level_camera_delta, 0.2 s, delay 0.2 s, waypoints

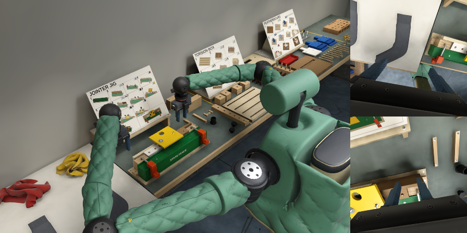R 3 1127 1587, -1 100 1, 72 0 69, 42. L -277 992 1137, 0 100 0, 72 0 70, 110. Base. Camera 1264, -2 58 82, 100 3 0

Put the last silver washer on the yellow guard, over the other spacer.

R557523598500499499500 L499499500500500500500 B500500500
